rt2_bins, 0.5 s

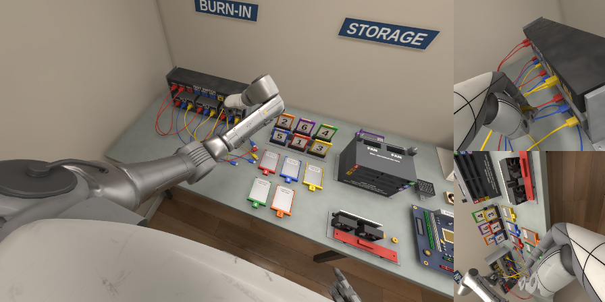R 231 -225 199, 62 71 32, 49 -4 -87, 9, tips 16 33 135, 16 68 135, 7 47 80, -11 44 71. L 699 226 151, 14 2 -99, 6 -100 -1, 0, tips 21 -59 125, 15 -80 137, 7 -49 67, -11 -47 60. Base. Head 22 55. Camera 120 26 746, 53 22 -82, 38 -93 0

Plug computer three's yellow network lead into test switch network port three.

0 128 128 128 128 128 128 234 128 128 128 128 128 128 128 128 128 128 128 128 128 128 128 128 128 128 255 125 144 140 123 113 145 128 128 128 128 128 128 128 128 128 128 128
